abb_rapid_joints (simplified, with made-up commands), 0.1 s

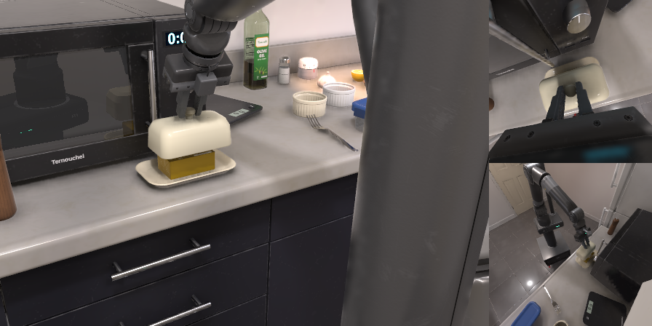R joints -6 23 11 91 -5 39 1, 710 177 141, 45 14 -88, 31 -95 0, 22. Camera -252 258 471, 89 -17 -42, -18 -98 2
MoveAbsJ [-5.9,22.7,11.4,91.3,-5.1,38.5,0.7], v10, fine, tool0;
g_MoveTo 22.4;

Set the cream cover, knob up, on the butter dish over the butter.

MoveAbsJ [-6.3,24.7,11.1,89.3,-5.5,38.6,0.9], v80, fine, tool0;
g_MoveTo 15.8;
